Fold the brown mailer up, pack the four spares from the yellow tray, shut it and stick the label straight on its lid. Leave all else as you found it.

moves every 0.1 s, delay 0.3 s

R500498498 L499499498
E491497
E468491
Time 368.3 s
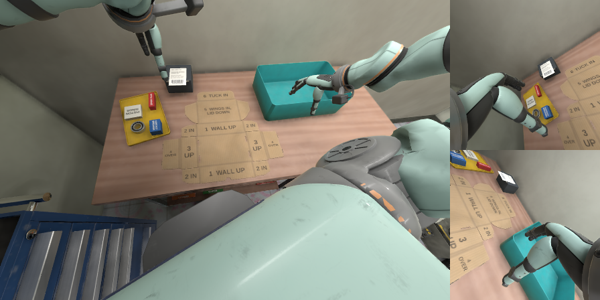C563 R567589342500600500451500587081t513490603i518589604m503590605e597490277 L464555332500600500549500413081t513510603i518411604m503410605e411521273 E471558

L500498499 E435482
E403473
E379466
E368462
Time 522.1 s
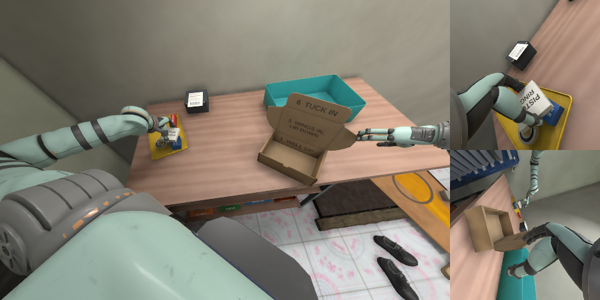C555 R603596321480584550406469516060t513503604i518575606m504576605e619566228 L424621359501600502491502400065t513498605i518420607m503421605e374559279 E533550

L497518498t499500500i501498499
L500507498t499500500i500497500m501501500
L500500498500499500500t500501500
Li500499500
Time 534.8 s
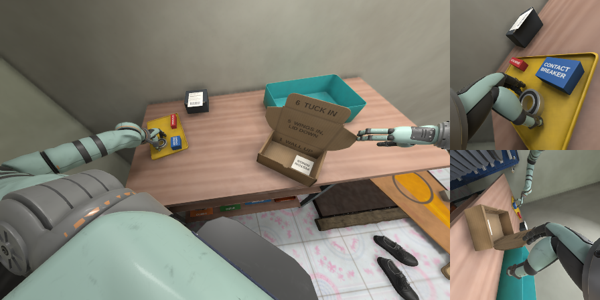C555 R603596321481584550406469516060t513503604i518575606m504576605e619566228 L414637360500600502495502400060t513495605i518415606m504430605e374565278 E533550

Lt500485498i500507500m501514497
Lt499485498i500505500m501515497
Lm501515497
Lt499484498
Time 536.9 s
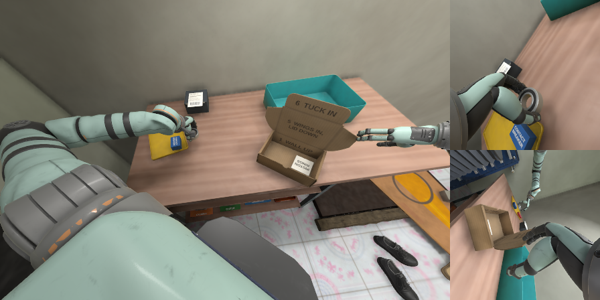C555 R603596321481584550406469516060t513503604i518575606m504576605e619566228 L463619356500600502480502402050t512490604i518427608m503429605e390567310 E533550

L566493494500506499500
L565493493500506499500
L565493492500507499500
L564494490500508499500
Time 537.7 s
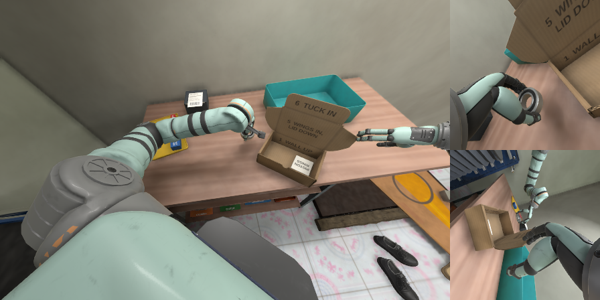C555 R603596321481584550406469516060t513503604i518575606m504576605e618566227 L521615350500600501460501408050t512490604i518427608m503429605e442589329 E533550

L525511483500507499500
L512523490
L503533496
L499534500
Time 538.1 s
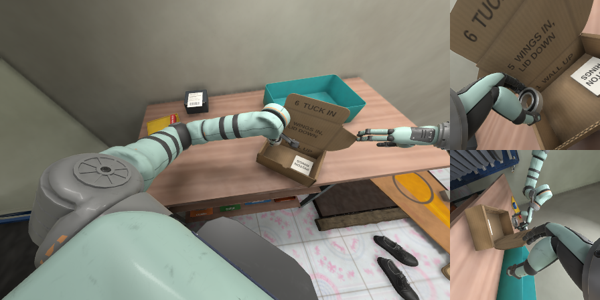C555 R603596321480584550406469516060t513503604i518575606m504576605e618566227 L543618340500600502446501416050t512490604i518427608m503429605e458591328 E533550

L499530500
L499522499
L498513499e497501500
L498505500
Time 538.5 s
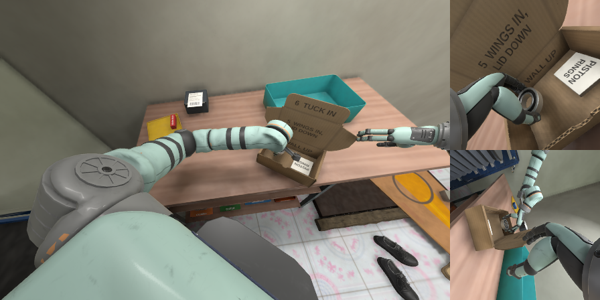C555 R603596321480584550406469516060t513503604i518575606m504576605e618566227 L545632339501600501446501416050t512490604i518427608m503429605e457597324 E533550

hold
hold
hold
hold
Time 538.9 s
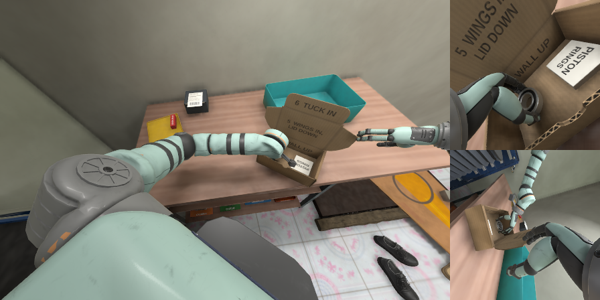C555 R603596321480584550406469516060t513503604i518575606m504576605e618566227 L544637339501600502446502416050t512490604i518427608m503429605e456597324 E533550

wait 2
L498497500
Lt500483498
L499498499
hold
Lt500487499i499502500m501511498
Lt500496500i500501500m500504500
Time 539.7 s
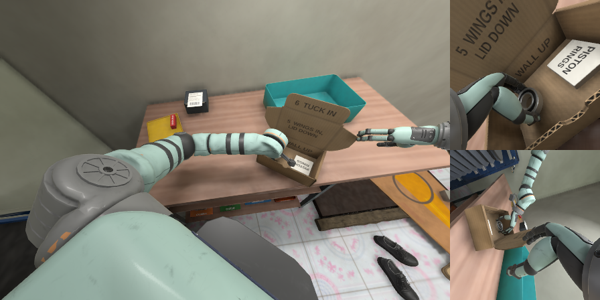C555 R603596321480584550406469516060t513503604i518575606m504576605e618566227 L544636339501600501446502416050t512490605i518427608m503429605e456597324 E533550

Lt500501500i500499500m500499500
Lt500501500i500498500
Lt500501500i500498501m500498500
Lt500502500i500497500m500498500
Lt500502500m500497500
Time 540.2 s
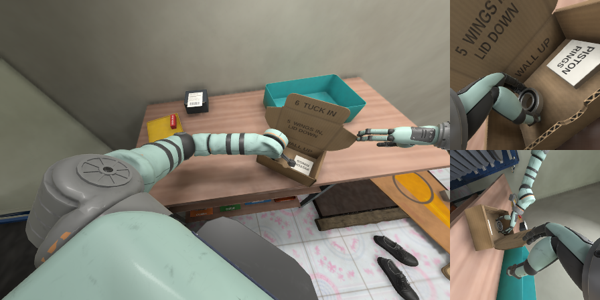C555 R603596321480584550406469516060t513503604i518575606m504576605e618566227 L544636339501600501446502416052t512492605i518427607m503428606e456597324 E533550

Lt500502500i500499500
Lt500505500i500497499m500497500
Li500496499
L499497500i500496499
L499486499i500498499
L499473499i500501499
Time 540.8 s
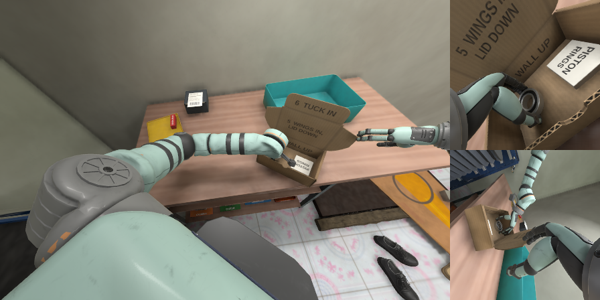C555 R603596321480584550406469516060t513503604i518575606m504576605e618566227 L544636339501600501446502416061t512496605i518423607m503423606e456597324 E533550

L498461500500501500500i500502499
L496454501i500502499
L489463505500502500500
L479478510500505500500
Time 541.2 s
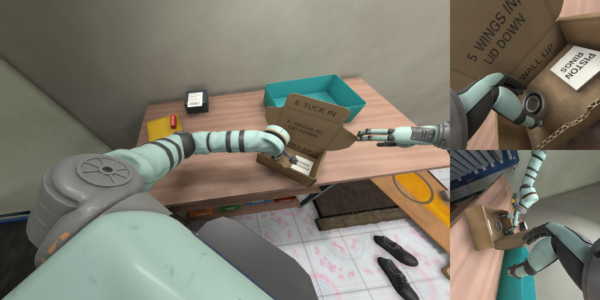C555 R603596321480584550406469516060t513503604i518575606m504576605e618566227 L544626339501600501445502416064t512499605i518421606m503423606e457594326 E533550

L464489518500508500500
L450495524500511500500
L442498524500513500500
L439499521500513501500
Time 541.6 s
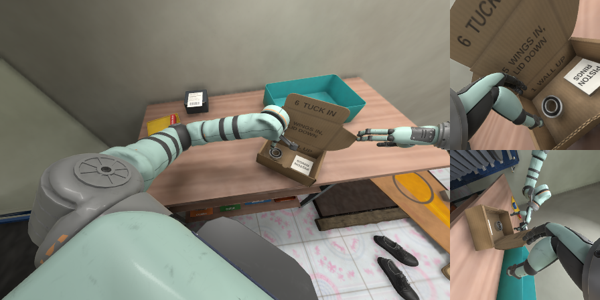C555 R603596321480584550406469516060t513503604i518575606m504576605e618566227 L537615343501600501441502419063t512499605i518423605m503423606e447589330 E533550

L438501515500513501500
L437503510499513501500
L436504506499512501500
L436504504500512500500
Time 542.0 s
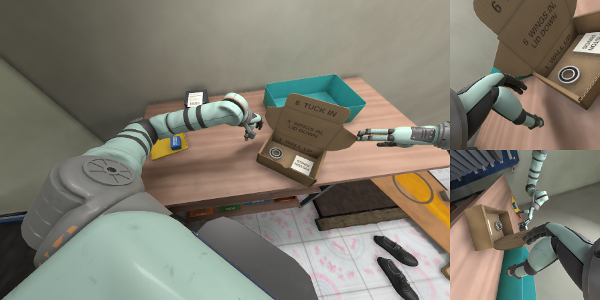C555 R603596321480584550406469516060t513503604i518575606m504576605e619566227 L512615352501600501426502433063t512499605i518423605m503423606e417580326 E533550

L435504503500512500500
L436504503500512501500
L436505503500512501500e474455475
L436505503500511501500e479476474
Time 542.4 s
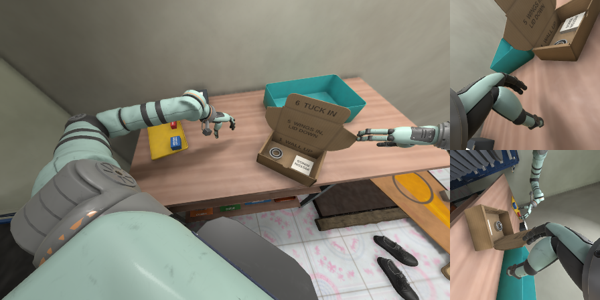C555 R603596321480584550406469516060t513503604i518575606m504576605e619566227 L484617355501600501415501448063t512499605i518423605m503423606e393562314 E533550

L437504503500511501500e480499471
L437505502499512501500e483516471
L445509501499510501500e489521478
L456512501500508501500e494519485
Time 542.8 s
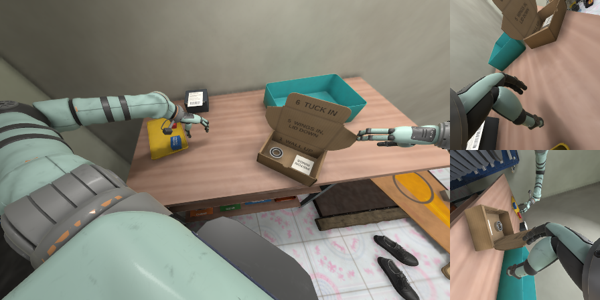C555 R603596321480584550406469516060t513503604i518575606m504576605e618566228 L452620358501600501406501466063t512499605i518423605m503423606e382550302 E533550

L473516500500505501500
L489518499
L497511498499501501500
hold
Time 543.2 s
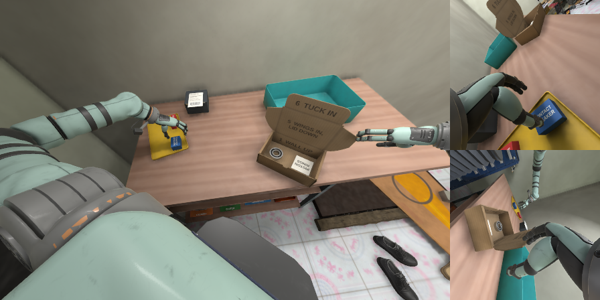C555 R603596321481584550406469516060t513503604i518575606m504576605e619567228 L434624359501600501403501477063t512499605i518423605m503423606e379559294 E533550

hold
hold
hold
hold
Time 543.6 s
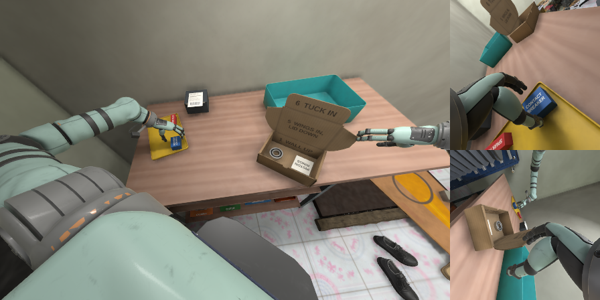C555 R603596321481584550406469516060t513503604i518575606m504576605e619566228 L432628359500600500402500478063t512499605i518423605m503423606e379561294 E533550

L501499499
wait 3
L501504498t500496500i500505500m500505500
L503510497
L502511498501500500500t500496500i500505500
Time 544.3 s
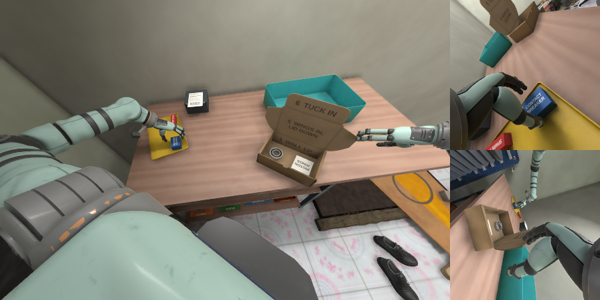C555 R603596321481584550406469516060t513503604i518575606m504576605e619566228 L432628359500600500402500478063t512499605i518423605m503423606e379561294 E533550

L500510499t500496500i500505500m500505500
L500505499t500496500i500505500m500505500
L500501498t500496500i500505500m500505500
Lt500496500i500505500m500506500
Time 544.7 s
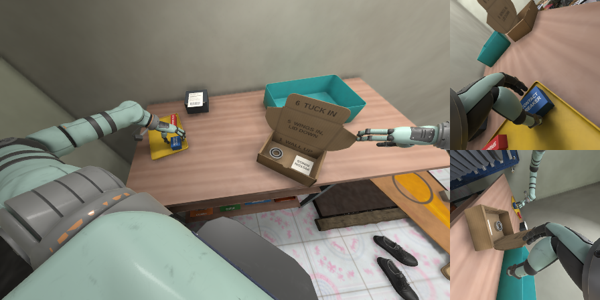C555 R603596321481584550406469516060t513503604i518575606m504576605e619566228 L433633358500600500402500478055t513495605i518428605m503427606e380565294 E533550

Lt500496500i500505500m500506500
Lt500496500i500505500m500506500
Lt500496500i500505500m500506500
Lt500498500i500501500m500502499
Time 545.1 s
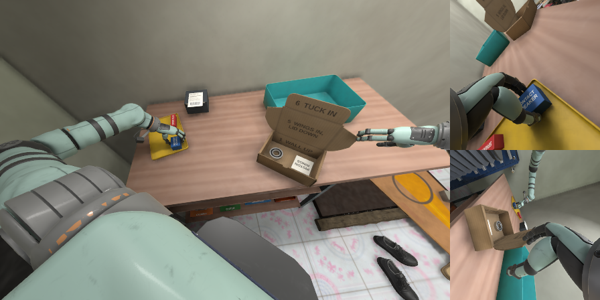C555 R603596321481584550406469516060t513503604i518575606m504576605e619566228 L433634358500600500402500478044t513490605i518434605m503434606e380565294 E533550

Lt500490499i500504500m500503499
Lt501482497i500509498m501505498
Lt501479496i500511497m501506498
Lt501479496i499513497m500509498
Li499513497
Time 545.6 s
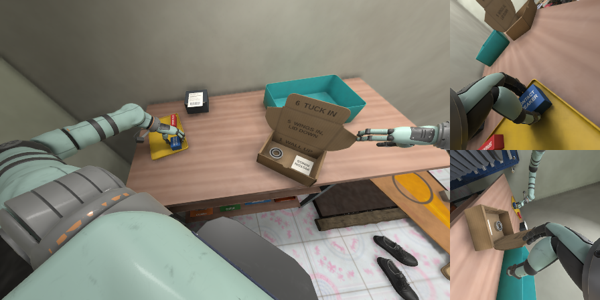C555 R603596321481584550406469516060t513503604i518575606m504576605e619566228 L433634358500600500402500478039t513488605i518437605m503437606e380565294 E533550

L500493499
L500482499
L503472498
L508466497500499500500
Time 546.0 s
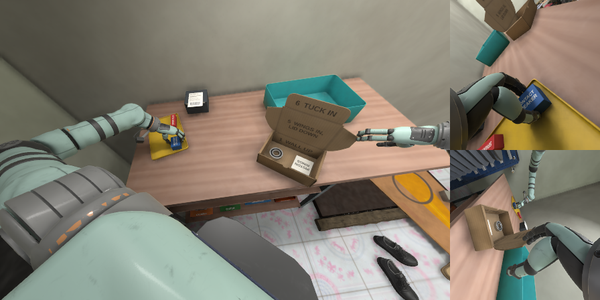C555 R603596321481584550406469516060t513503604i518575606m504576605e619566228 L433633358500600500402500478037t513488605i517438605m503438606e380565294 E533550

L517468497500497500500
L533478496500494499500e505476514
L547487495500492500500e510474522
L558492495500491500500
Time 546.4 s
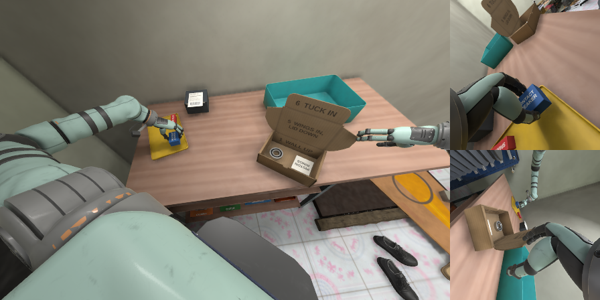C555 R603596321481584550406469516060t513503604i518575606m504576605e619566228 L437621358500600500403500476037t513488605i517438605m503438606e379555295 E533550

L564493494500490499500e524482537
Re499499501 L565493492500489499500e522511532
L565492492500489499500e522541528
L567492493500489499500
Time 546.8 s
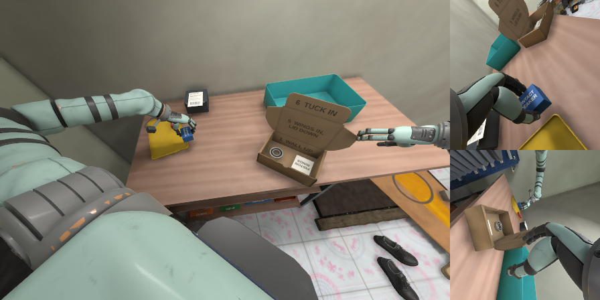C555 R603596321481584550406469516060t513503604i518575606m504576605e619566228 L461617356499600500407499463037t513488605i517438605m503438606e386544307 E533550

L568492495501489499500
L568492495501489499500
L568492493500489499500
L567493491500488499500
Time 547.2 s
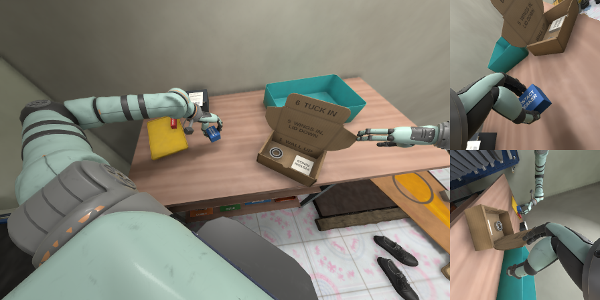C555 R603596321481584550406469516060t513503604i518575606m504576605e619566227 L486615354499600499414499450037t513488605i517438605m503438606e400564321 E533550

L566494488501487500500
L564495482501485500500
L559498477500484499500
L549501475500485499500
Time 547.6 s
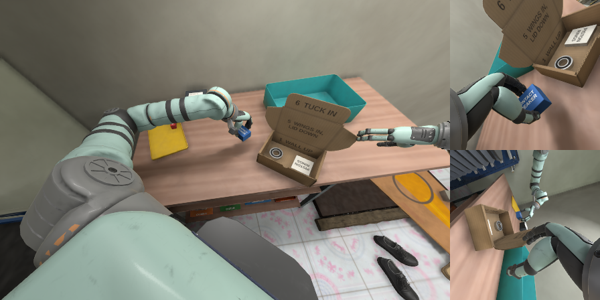C555 R603596321481584550406469516060t513503604i518575606m504576605e618566227 L516613351500600500424500435037t513488605i517438605m503438606e428578332 E533550

L536507477500488500500
L521518485500492500500
L509527492500496499500
L502531497
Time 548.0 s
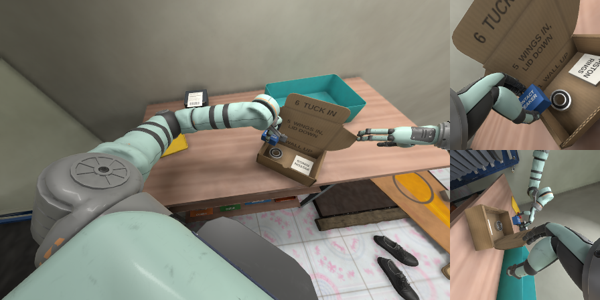C555 R603596321480584550406469516060t513503604i518575606m504576605e618566227 L541614340500600500442500418037t513488605i517438605m503438606e455584333 E533550

L499528499
L498520499
L498511500
L499503500
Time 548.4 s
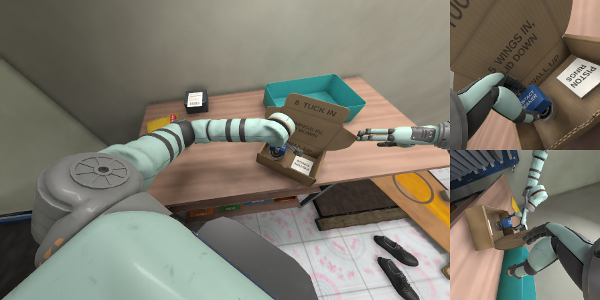C555 R603596321480584550406469516060t513503604i518575606m504576605e618566227 L544626339500600500445500416037t513488605i517438605m503438606e457590329 E533550

L499500499
hold
hold
hold
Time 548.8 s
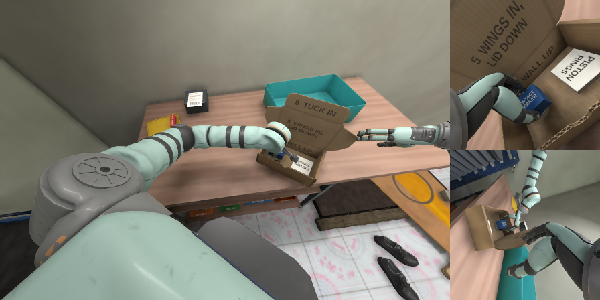C555 R603596321480584550406469516060t513503604i518575606m504576605e618566227 L544630339500600500445500416037t513488605i517438605m503438606e457592328 E533550

hold
L498498500
hold
hold
Lt500482497i500511498m501507498
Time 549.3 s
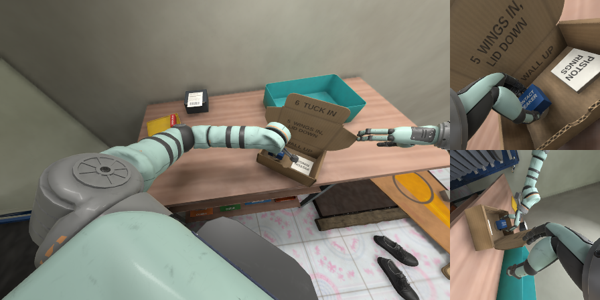C555 R603596321480584550406469516060t513503604i518575606m504576605e618566227 L544630339500600500445500416037t513488605i517438605m503438606e456592328 E533550

Lt500493499i500504499m500503499
Lt500501500i500499500m500499500
Lt500501500
Lt500501500i500498500m500498500
Lt500501500i500498500m500498500
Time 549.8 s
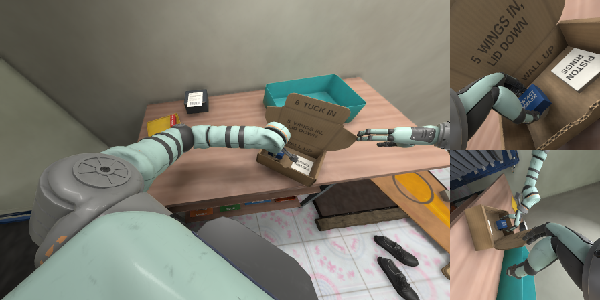C555 R603596321480584550406469516060t513503604i518575606m504576605e618566227 L544630339500600500445500416039t512489605i517437605m503437606e456592328 E533550

Lt500504500i500495500m500495500
Lt500505500i500494500m500493500
Lt500503500
Lt501500500
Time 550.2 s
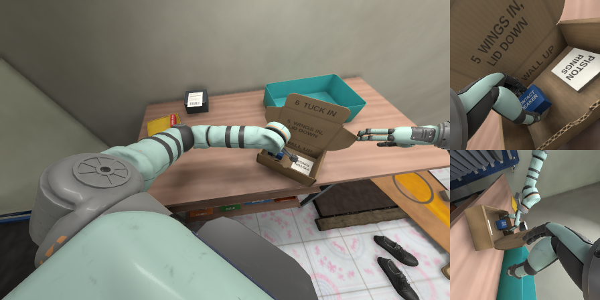C555 R603596321480584550406469516060t513503604i518575606m504576605e618566227 L544630339500600500445500416045t512491605i517434605m503434606e456592328 E533550

hold
Lm501500499
L499498500t500499500
L499488500
L499476500
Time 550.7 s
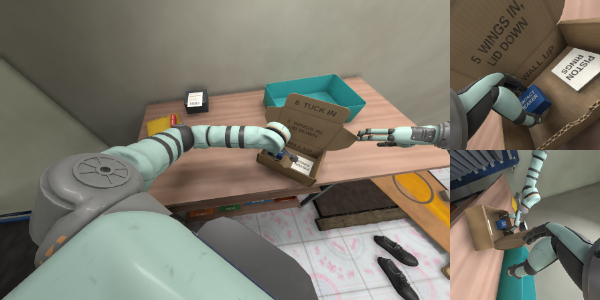C555 R603596321480584550406469516060t513503604i518575606m504576605e618566227 L544630339500600500445500416052t513493605i518429605m503429606e456592328 E533550

L497468500
L493465503501502501500
L482474510502507501500
L470486518502511501500
